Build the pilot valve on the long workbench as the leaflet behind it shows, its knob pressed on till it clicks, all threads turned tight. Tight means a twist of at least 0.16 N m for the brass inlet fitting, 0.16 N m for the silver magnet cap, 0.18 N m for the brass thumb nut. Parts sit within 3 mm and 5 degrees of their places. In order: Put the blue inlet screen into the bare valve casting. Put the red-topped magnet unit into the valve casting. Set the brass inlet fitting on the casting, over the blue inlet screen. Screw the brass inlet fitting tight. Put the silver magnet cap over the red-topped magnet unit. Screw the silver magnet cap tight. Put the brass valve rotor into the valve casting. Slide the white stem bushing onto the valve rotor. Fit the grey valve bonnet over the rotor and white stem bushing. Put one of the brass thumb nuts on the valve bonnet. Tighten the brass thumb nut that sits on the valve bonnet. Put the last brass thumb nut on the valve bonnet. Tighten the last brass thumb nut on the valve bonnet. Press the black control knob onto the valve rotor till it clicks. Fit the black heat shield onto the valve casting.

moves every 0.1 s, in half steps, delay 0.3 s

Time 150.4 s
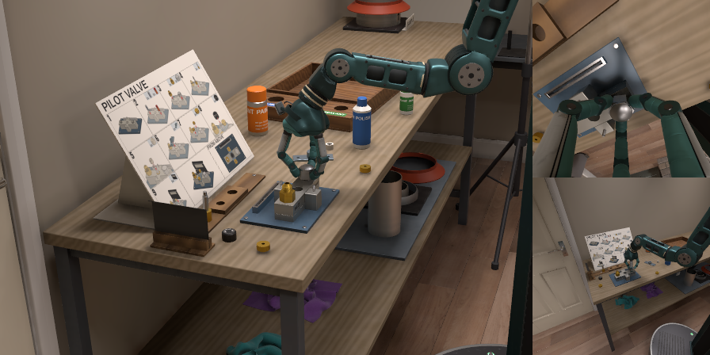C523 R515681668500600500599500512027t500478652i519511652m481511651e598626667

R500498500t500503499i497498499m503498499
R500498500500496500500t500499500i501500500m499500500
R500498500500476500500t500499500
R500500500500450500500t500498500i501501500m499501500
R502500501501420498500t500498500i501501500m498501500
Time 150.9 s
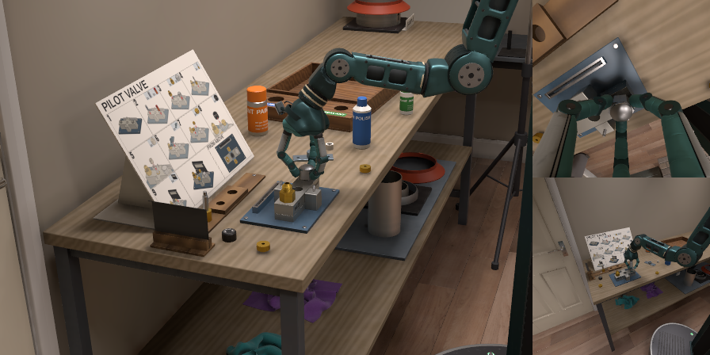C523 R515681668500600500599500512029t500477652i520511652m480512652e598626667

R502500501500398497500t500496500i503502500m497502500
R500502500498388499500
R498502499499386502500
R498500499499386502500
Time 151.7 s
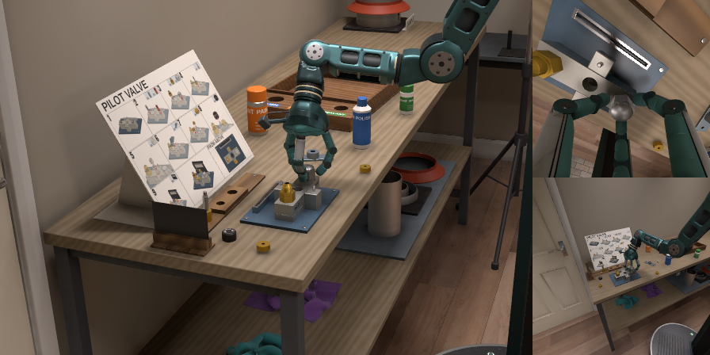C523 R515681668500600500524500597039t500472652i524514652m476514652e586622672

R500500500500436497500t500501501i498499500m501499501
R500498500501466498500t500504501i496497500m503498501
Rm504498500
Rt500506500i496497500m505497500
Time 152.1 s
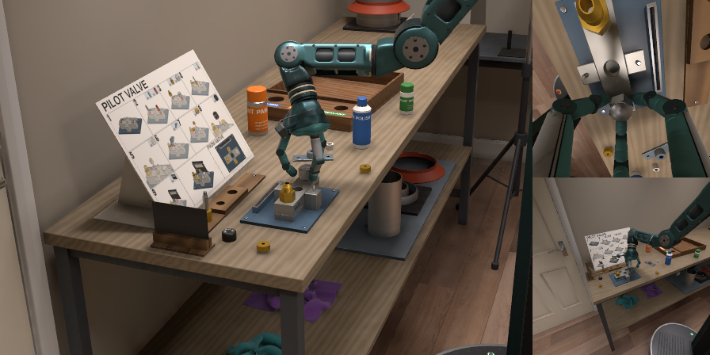C523 R515681668500600499455500589041t500471652i525514652m475514652e573614674

R500500500500506500500t500503499i497498499m503498499
R500502500500542500500t500506497i492495496m508495496
R499502502500584500500t500509496i488493494m512493494
R500500500500608500500t500510496i488493494m512493494
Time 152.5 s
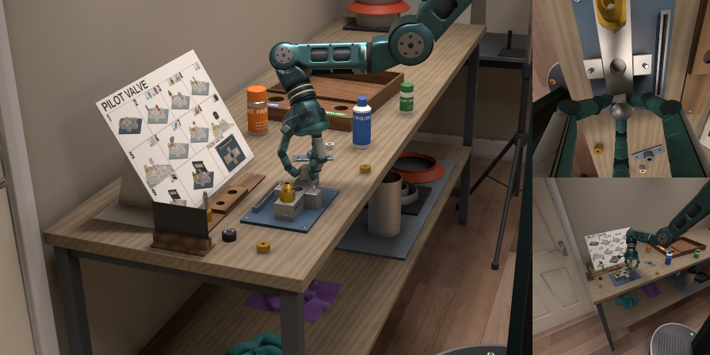C523 R515680668500600500447500585032t500476653i521512653m479512653e570612673

R500498500500614500500t500510496i488493494m512493494
R502498501500616503500t500511495i486492493m514492493
R502500501500616503500t500512494i484491492m516491492
R500498500500614500500t500513494
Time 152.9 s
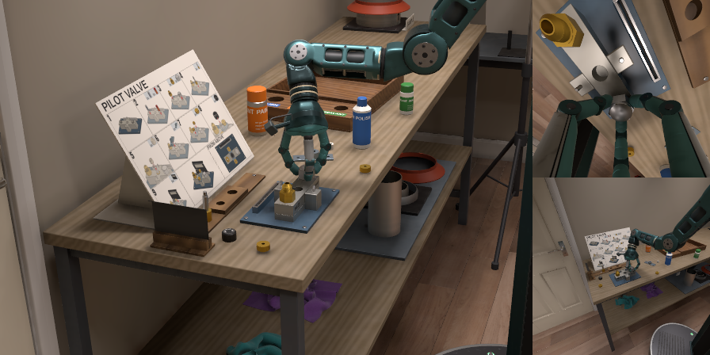C523 R515681668501600500501500600029t500477652i519511652m480511652e578617673

R500498500500614500500
R500498500500612500500
R500498500502608501500
R500498500500574503500
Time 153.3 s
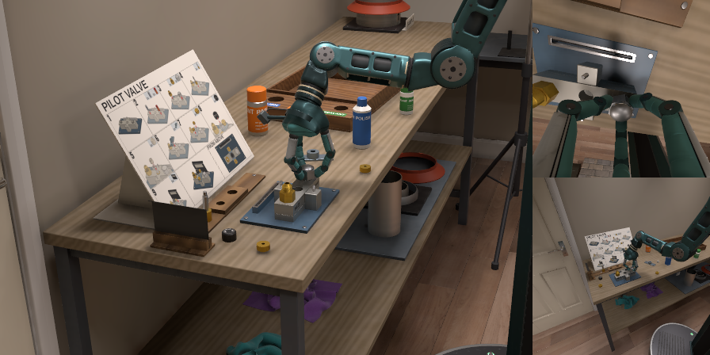C523 R515681668501600500573499568028t500478651i519511651m481511652e591624670

R500498500500534503500
hold
hold
hold
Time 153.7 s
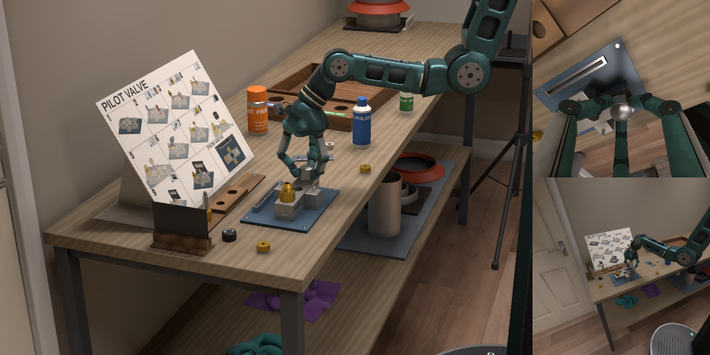C523 R515681668500600500599500513028t500478651i519511651m481511651e598626667

hold
Rt500508497i490494496m510494496
R500498500500494500500t500501499i498499499m502499499
R500498500500472500500t500499500i501500500m499500500
R500498500500446500500t500499500i501501500m499501500
R500500500500418500500t500498500i501501500m498501500
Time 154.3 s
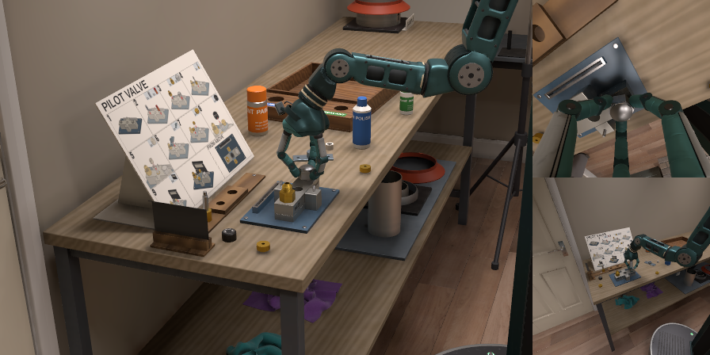C523 R515681668500600500599500512028t500478652i519511652m480511652e598626667

R502502501498398499500t500497500i502501500m498501500
R500502500498388499500t500497500i502501500m497501500
R500500500500386500500
R498500499500384500500i501501499
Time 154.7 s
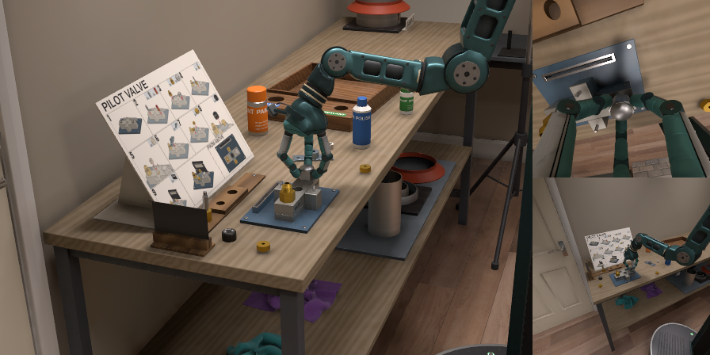C523 R515681668500600500590500544032t500476652i521512652m479512652e596626668

R499500502500386500500t500499500
R499498502500386500500i502501500m499501500
R500500500500390500500t500498501i502501501
R500498497498410499500
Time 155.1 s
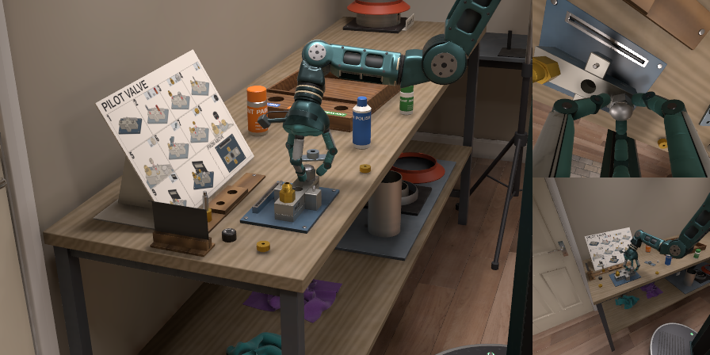C523 R515681668500600500541500591037t500473652i523513652m476514652e585621672

R500498497498438499500t500502501i499499501m502499501
R500500500500468500500t500505500i496498500m503498500
Rt500506500m504498500
Rt500505500i495497500m505497500
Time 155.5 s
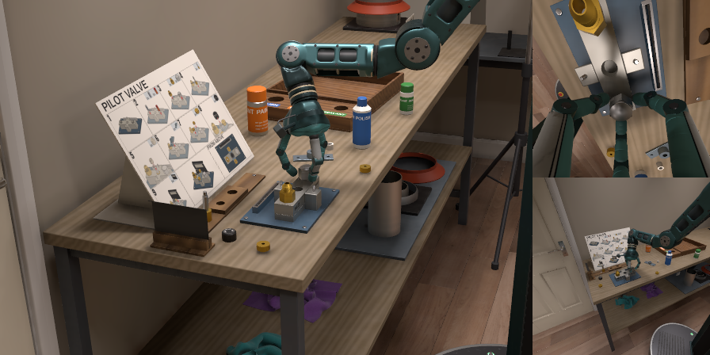C523 R515681668500600500459500591041t500471653i525514652m475514652e572614673

R500498500500510500500t500503499i497498499m503498499
R499500502500546500500t500507497i491495496m509495496
R499500502500588500500t500513494i485491492m515491492
R500500500500610500500t500514493i483490491m517490491
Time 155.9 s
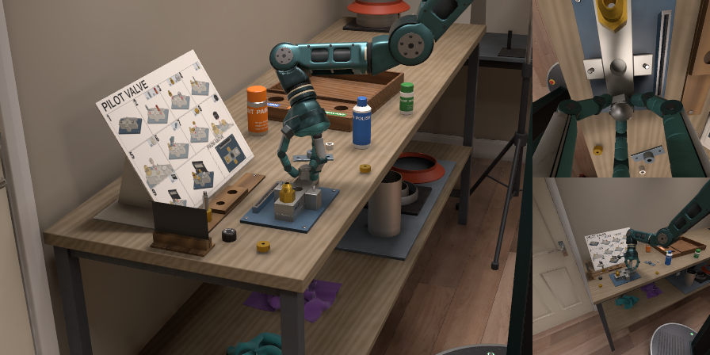C523 R515681668500600500446500584033t500476653i522513652m478513652e570612673

R500498500500614500500i484491492
R500498500500614500500t500513494
R500498500500616500500
R502498501502616501500
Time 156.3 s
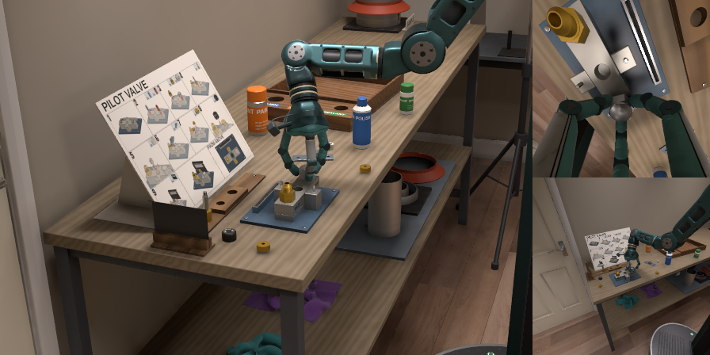C523 R515681668500600500493500600029t500477652i520511652m480512652e578618673

R502498501502614501500
R502498501502612501500
R500498500499606502500
R500496500499570502500
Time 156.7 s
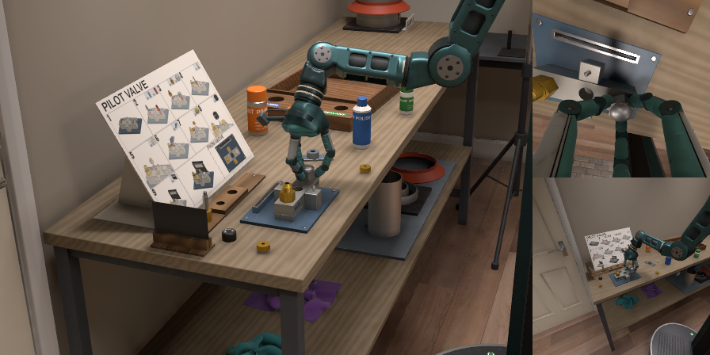C523 R515681668501600500560499580029t500477652i519511652m480511652e592624670

R500496500499530502500
hold
hold
Rt500510496i488492494m513492494
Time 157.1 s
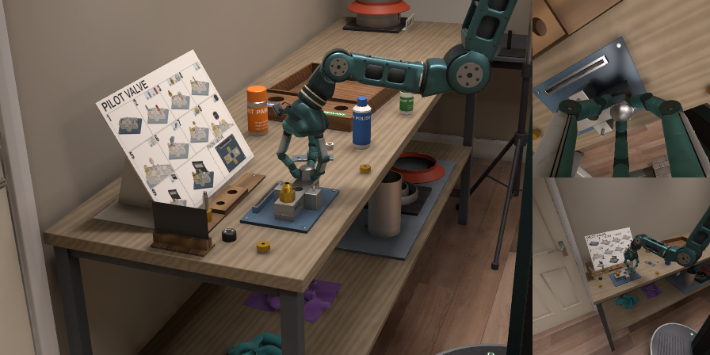C523 R515681668500600500598500518029t500478652i520511652m480511652e598626667

R500498500500494500500t500504499i495497498m505497498
R500498500500472500500t500499500i501500500m499500500
R500498500500446500500t500499500
R500498500501418498500t500498500i501501500m499501500
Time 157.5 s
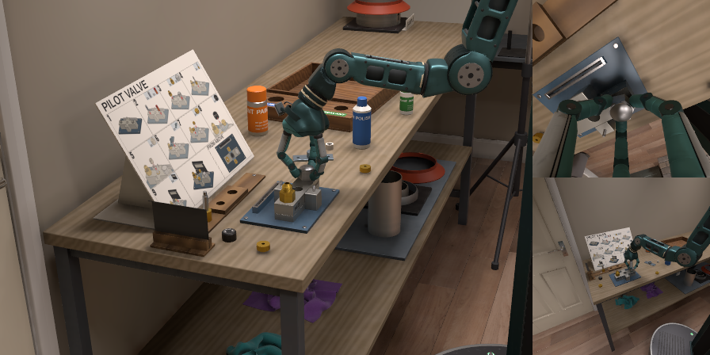C523 R515681668500600500599500512029t500477652i520511652m480512652e598626667

R502500501501398498500t500498500i502501500m498501500
R500502500500388500500t500496500i503502500m497502500
R500502500499386502500
R500500500498384499500
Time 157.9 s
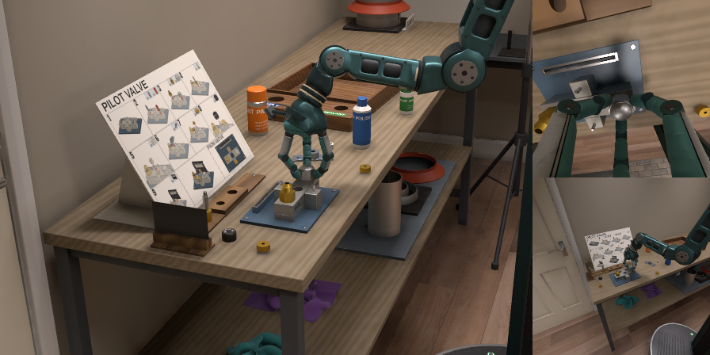C523 R515681668501600500585499552033t500475652i521512652m479512652e596626668

R500500500500384500500
R497500500500386500500t500499500i501501500m499501500
R500500500498392499500
R500498500498412499500
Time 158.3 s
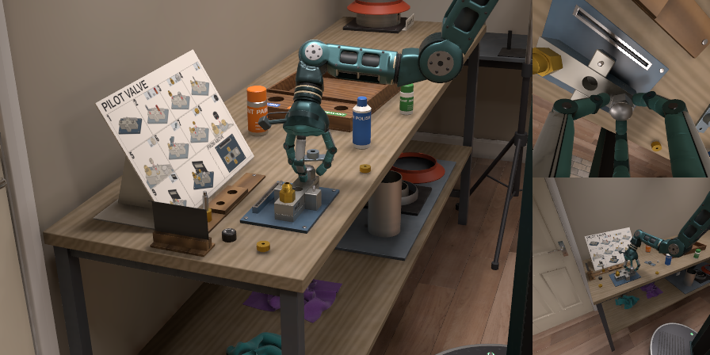C523 R515681668500600500521500598039t500472652i524514652m476514652e585621672

R501498498500438500500t500502500i498499500m502499500
R500500500500468500500t500505500i497498500m504498500
R500500500
Rt500505500i497498500m504498500
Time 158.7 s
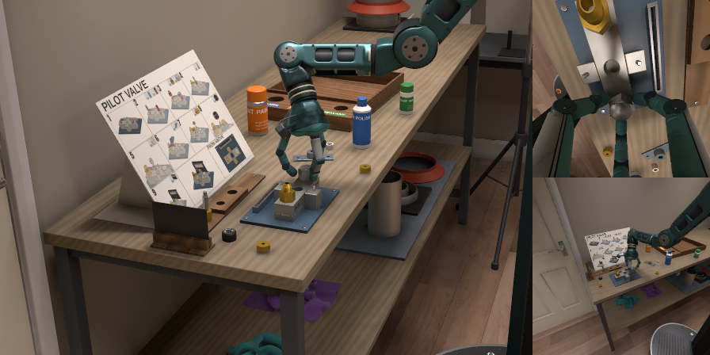C523 R515681668500600500459500591041t500471652i525514652m475514652e572614674

R500498500501508498500t500499500i497498500m501499500
R499500502500546500500t500504498i494497498m506497498
R499500502500588500500t500510495i488493494m512493494
R500500500500610500500t500513495i486492493m515491493
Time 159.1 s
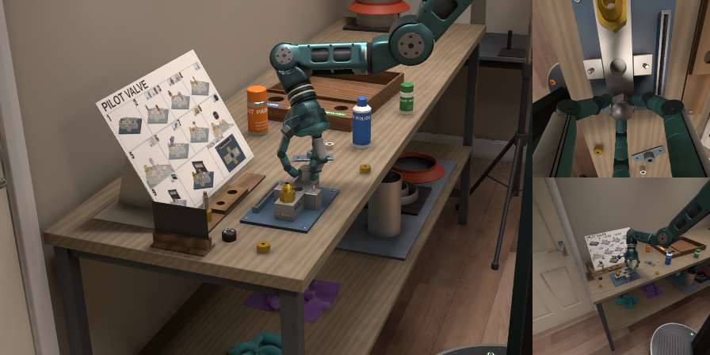C523 R515681668500600500446500584034t500475653i522513652m478513652e570612673

R501500498500614500500t500514494i486492493m515491492
R500498500502614501500i486492493m516491492
R502498501502614501500
R500498500500616500500
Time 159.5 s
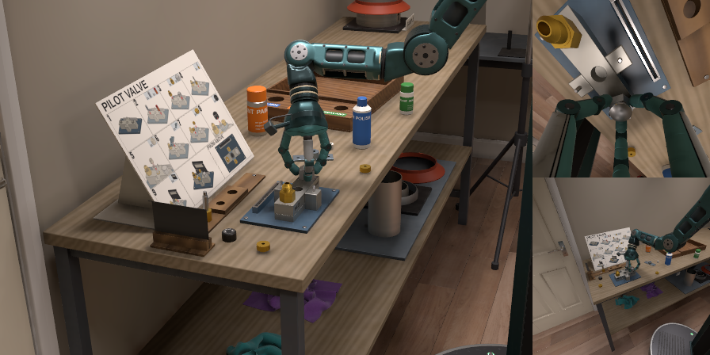C523 R515681668501600500503500600030t500476652i520512651m480512652e578617674

R501498498499616502500
R501498498500612503500
R500498500502606501500
R500498500500570500500
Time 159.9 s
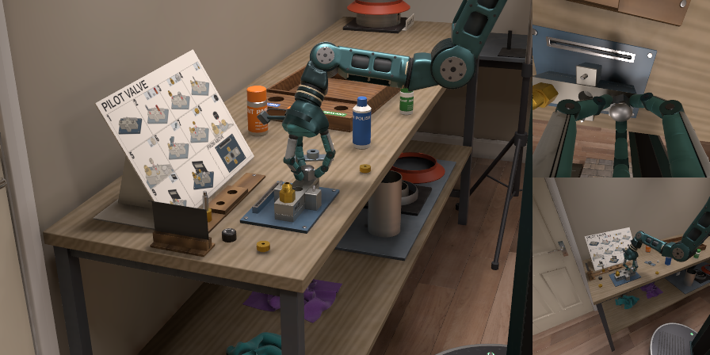C523 R515681668501600500575499567030t500477652i520511651m480512652e591624670

R498498499499530502500
hold
hold
Rt500510496i488493494m512492494
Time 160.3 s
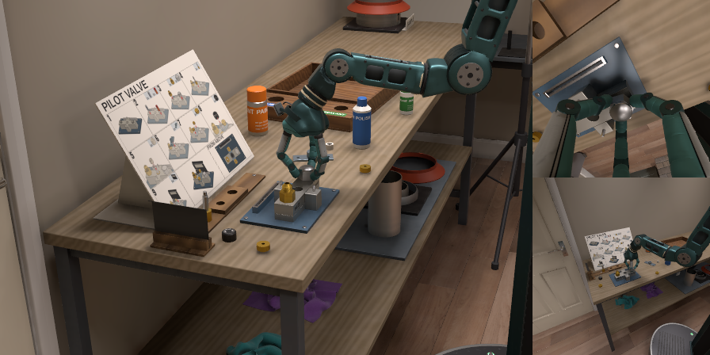C523 R515681668500600500599500513030t500477652i520511651m480512652e598626667

R500498500501496498500t500504499i496497498m505497498
R500498500501474498500t500499500i501500500m499500500
R500498500500446500500t500499500
R500498500500424500500t500498500i501501500m498501500
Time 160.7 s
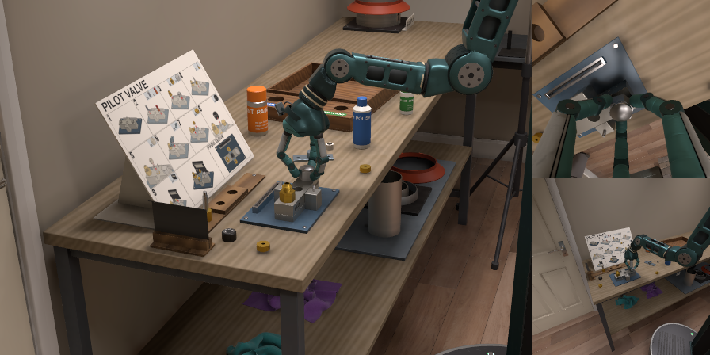C523 R515681668500600500599500512030t500476652i520512651m480512652e598626667

R502500501500414500500t500497500i502501500m498501500
R500502500500410500500i503502500m497501500
R500502500500410500500t500498500
R500500500498410499500t500498500i503501500m498501500
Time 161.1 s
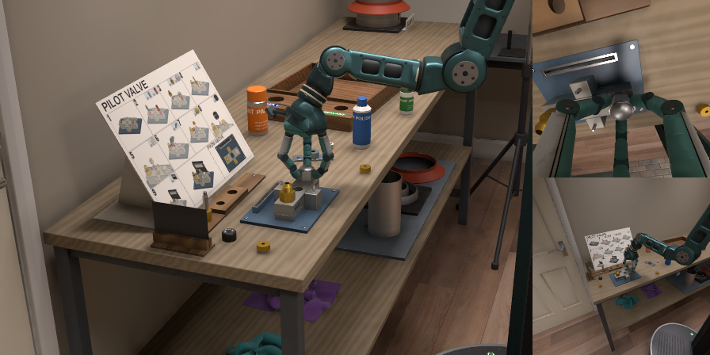C523 R515681668500600500587500549033t500475652i521512652m478513652e596626668

R500500500498412499500t500498501i502501501m498501501
R499500502500424500500
R499500502500444500500t500502501i499499501m501499501
R500498500500470500500t500505500i496498500m504497500
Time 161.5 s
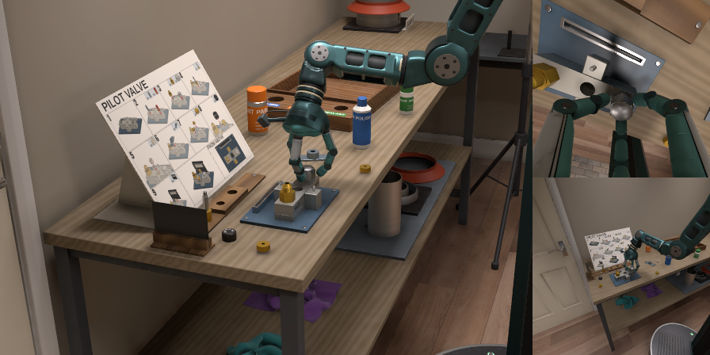C523 R515681668500600500541500591040t500472652i524514652m476514652e588623671

Rt500506500i496497500m505497500
Rt500505500i495497500m505497500
R500500500500508500500t500502499i498499499m502499499
R500502500500540500500t500506498i493496497m508495497
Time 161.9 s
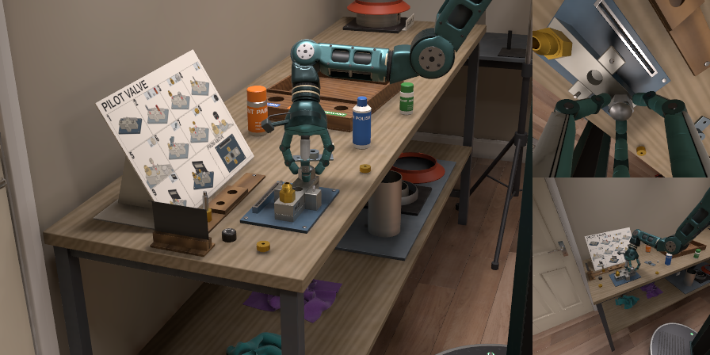C523 R515681668500600500508500600036t500474653i523513652m477513653e581619673

R500502500500574500500t500511495i487492493m514492493
R500500500500592500500t500514494i483490492m518490491
R500500500500596500500t500514494i484491492
R500500500500598500500
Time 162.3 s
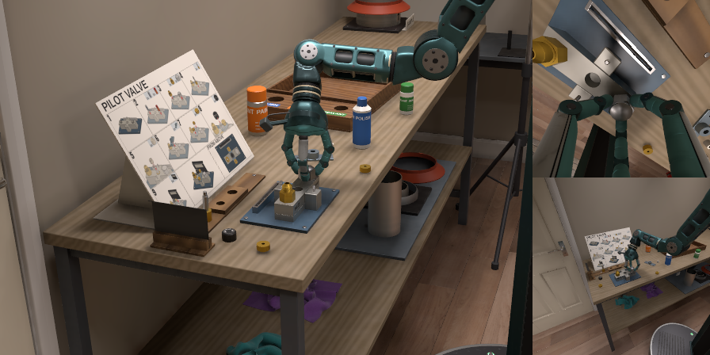C523 R515681668500600500525500597029t500477652i520511652m480511652e583620673

R500500500500598500500
R500498500500598500500
R500498500502590501500
R500498500500558503500
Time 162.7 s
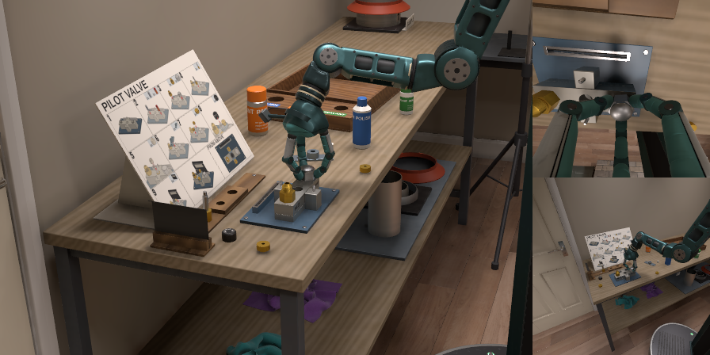C523 R515681668501600500580500559027t500478652i519511651m481511652e593625670

R500498500500524503500
R500498500500506500500
hold
hold
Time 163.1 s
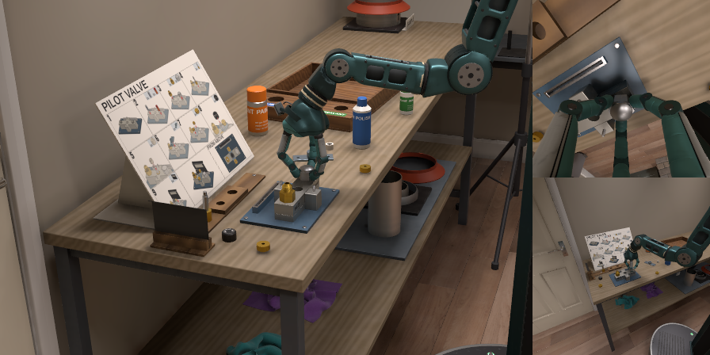C523 R515681668499600500599501513027t500478652i519511651m481511652e598626667

hold
hold
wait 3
Rt500507497i492495497m509495496
R500496500500494500500t500499500i499500500m501500500
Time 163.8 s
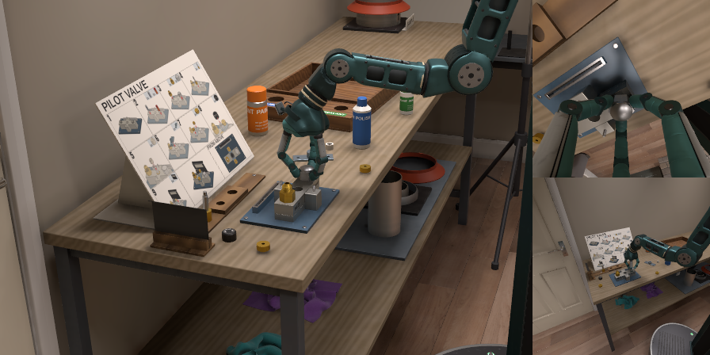C523 R515681668500600500599500511027t500478652i519511651m481511652e598626667

R502496501500472500500i501500500m499500500
R502498501500446500500t500499500i501501500m499501500
R502500501500418500500t500499499i501501499m498501499
R500502500500398500500t500498500i502501500m498501500
R500502500500388500500t500495500i505503500m495503500
R500500500500384500500t500495500i505503500
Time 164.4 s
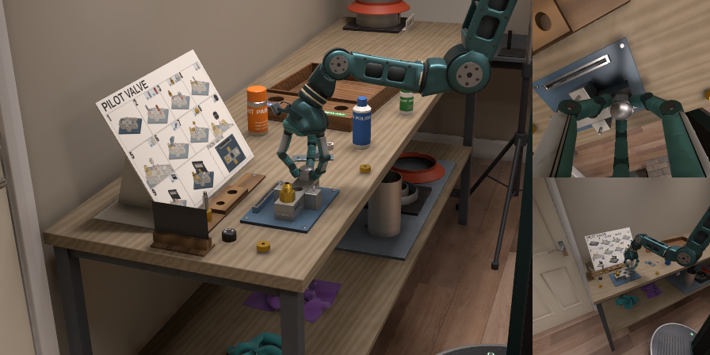C523 R515681668500600500595500530031t500476652i521512652m479512653e598626668

R500500500500384500500t500496500i505503500
R497500500500386500500t500499500i501501501m499500500
R497500500498386499500
R498498499500390497500t500501500
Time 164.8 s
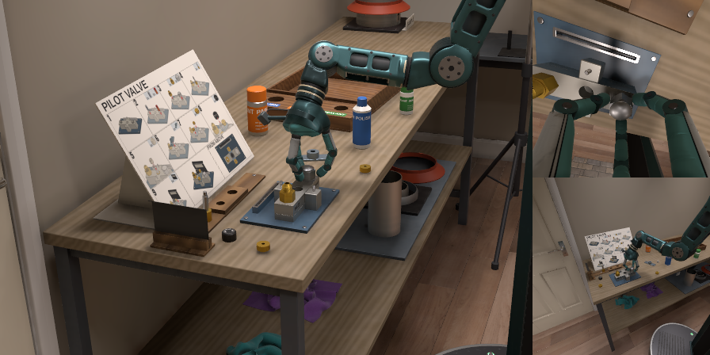C523 R515681668500600500550500587041t500471652i525514652m475514653e589623671

R500498500500410500500
R501498498500438500500t500502500i497498500m503499500
R501500498500468500500t500505500i495497500m504497500
R500500500i495497500
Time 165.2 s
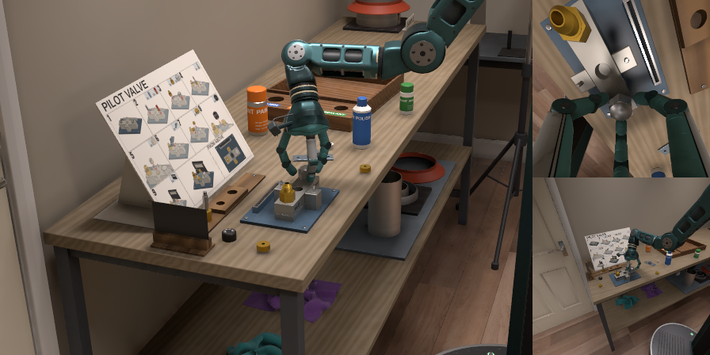C523 R515681668500600500482500598044t500470652i526515653m474515653e575615674

Rt500505500i495497500m505497500
R499500502500510500500t500501500i498499499m502499499
R499500502500546500500t500504499i493496497m506497498
R500500500500588500500t500507497i489494495m510494495
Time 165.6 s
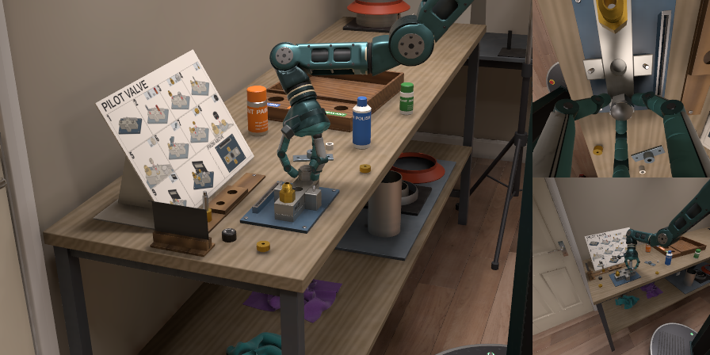C523 R515681668500600500446500584037t500473652i523513653m477513653e570612673

R502500501500610500500t500510496i488493494m512493494
R502500501500614500500t500511496i487493494m513492494
R502498501500614500500t500512495i486492493m514492493
R503498500500616500500t500513494i484491492m515491492
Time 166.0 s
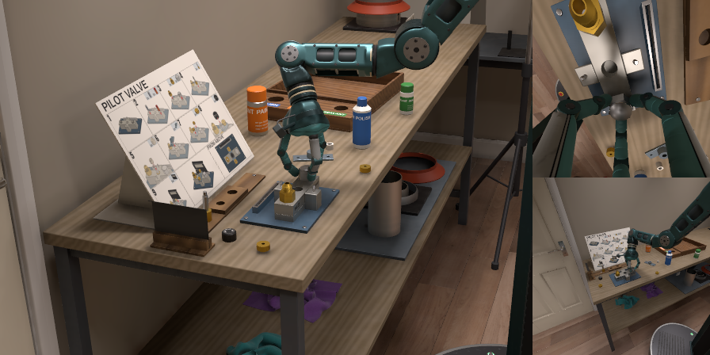C523 R515681668500600500474500596031t500476652i520511652m479512652e575615674

R501498498500616500500m515491492
R503498500502614501500
R503498500502612501500
R500498500502606501500
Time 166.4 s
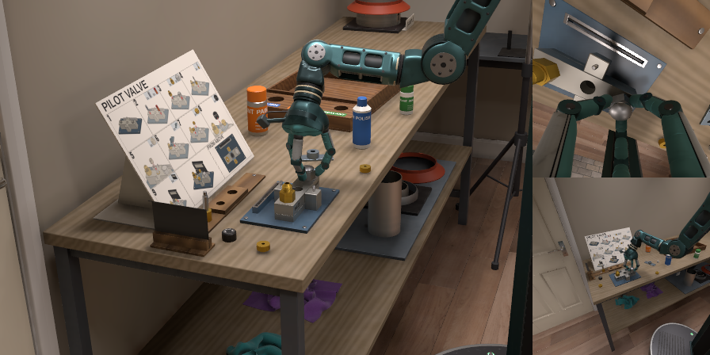C523 R515681668501600500551500586029t500477652i519511652m480511652e589623671

R500498500500570503500
R500498500500530503500
Rt500510496i487492494m512492494
Rt500508497i490493495m509494496
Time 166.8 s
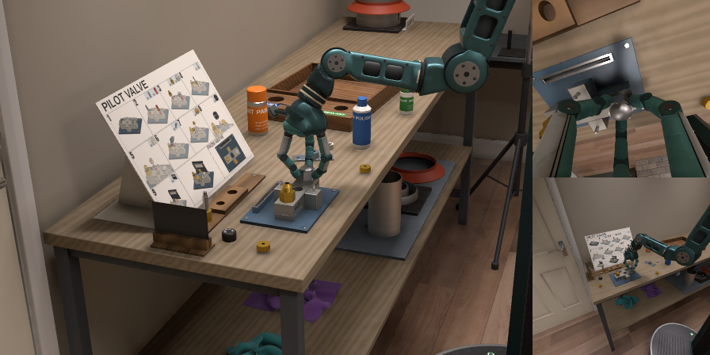C523 R515681668501600500597499525029t500477652i519511652m480511652e597626667

R500498500501500498500t500506497i492495496m508495496
Rt500503499i497498499m503498499
R500498500500496500500t500500499i501500500m500500499
R500498500500476500500t500499500m499500500
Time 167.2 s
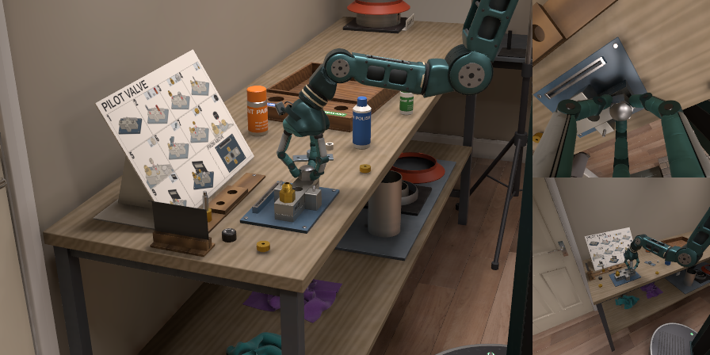C523 R515681668499600499599501512029t500477652i519511652m480511652e599627667

R500498500500448500500t500498500i501501500m499501500
R500500500500420500500t500498500i502501500m498501500
R500502500500398500500t500497500m497502500
R500502500500388500500i503502500
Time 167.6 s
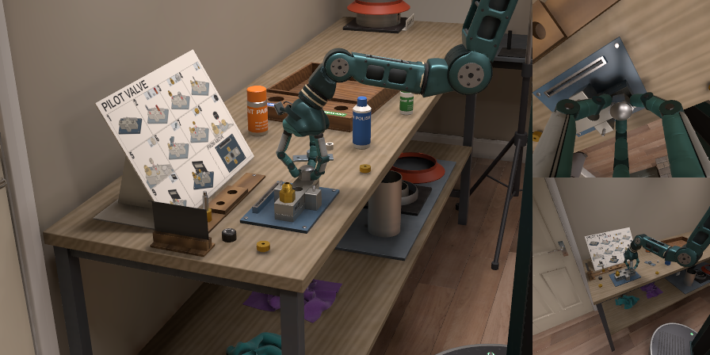C523 R515681668500600500598500518032t500475652i521512652m479512652e598626667

R499500502500386500500t500498501i503502500
R499498502500386500500m498501501
R497498500500386500500
R497500500498386499500t500499500
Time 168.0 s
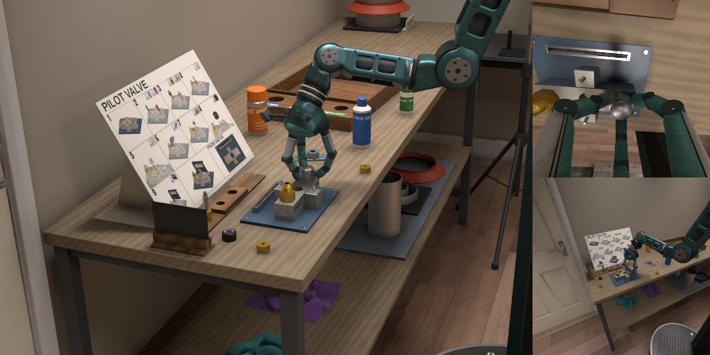C523 R515681668500600500574500567037t500473652i523513652m477513652e592624670

R500500500498388499500
R501498498498408499500
R501498498500434500500t500503500i498499500m502499500
R501500498500466500500t500505500i496498500m505497500
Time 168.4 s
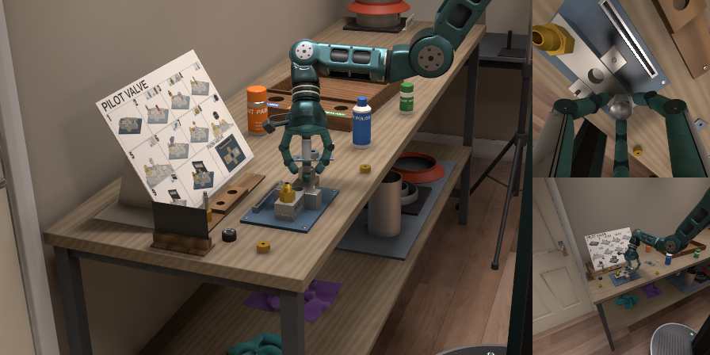C523 R515681668500600500494500600041t500471653i525515652m475515653e579618673

R500500500t500505500i496498500
Rt500505500i496497500m505497500
R499500502501506498500t500501499i498499499m502499499
R499500502501542498500t500506497i492495496m508495496
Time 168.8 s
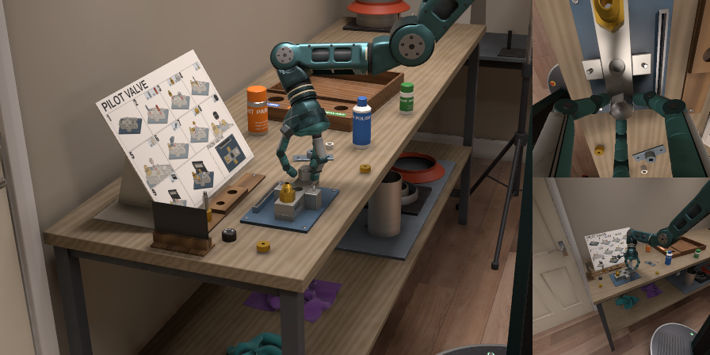C523 R515681668500600500447500585038t500473652i524514652m476514653e570612673

R499500502502584501500t500511495i486492493m515492492
R500500500500608503500t500514494i483490492m517490491
R500498500499614502500i485491493
R500498500500616500500
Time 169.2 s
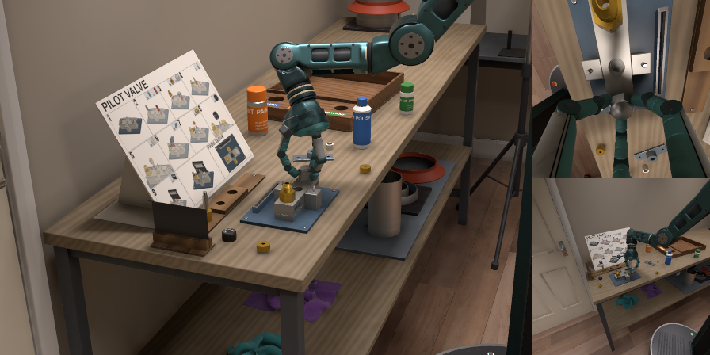C523 R515681668501600500455500589032t500476652i521512652m479512653e571613673

R500498500500616500500
R500498500500614500500
R502498501499614502500
R502498501502612501500
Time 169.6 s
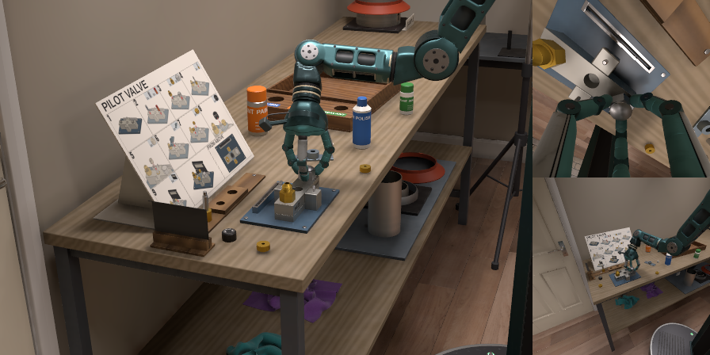C523 R515681668501600500531500595029t500477652i520511652m480511652e585621672

R500498500502608501500
R500498500502576501500
R500498500499534502500
hold
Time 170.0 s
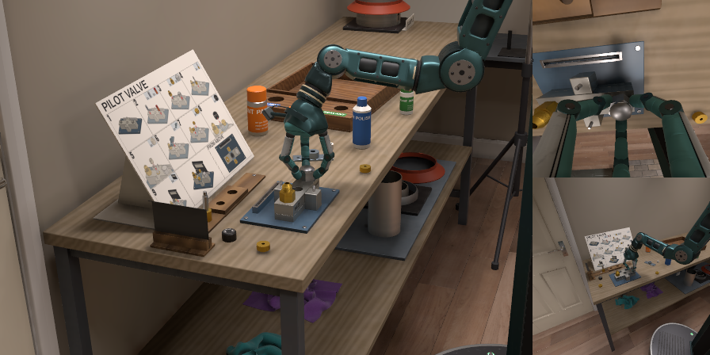C523 R515681668501600500590500544029t500477652i520511652m480511652e596626668

R500498500500500500500
hold
hold
Rt500511496i488492494m513491494
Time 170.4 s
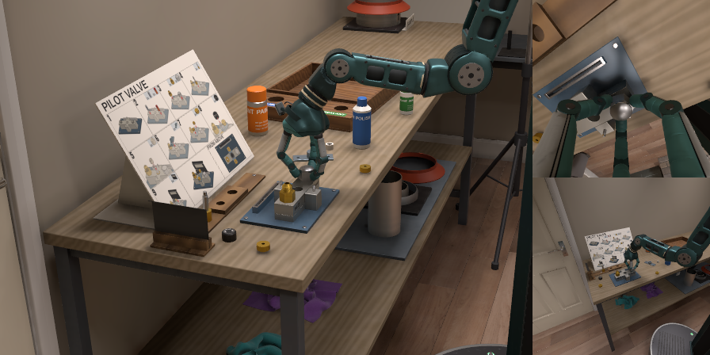C523 R515681668500600499599500511029t500477652i520511652m480511652e598626667

R500498500500494500500t500505499i495497498m506496498
R500498500500472500500t500499500i501500500m499500500
R500498500500446500500
R502500501500418500500t500498500i501501500m499501500
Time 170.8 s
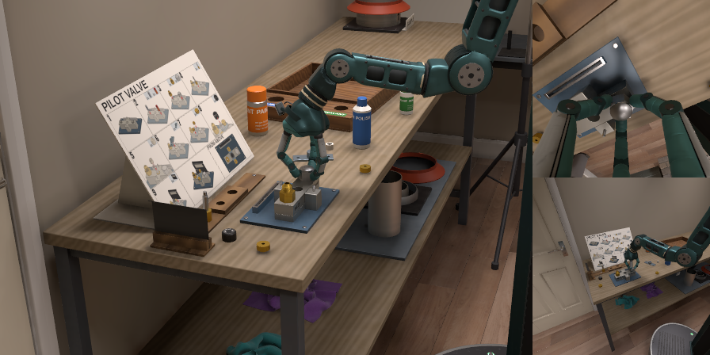C523 R515681668500600500599500512029t500477652i520511652m480511652e598626667

R502500501500398500500t500498500i502501500m498501500
R500502500500388500500t500497500i503502500m497502500
R497500500500386500500i502501500
R499500502500384500500
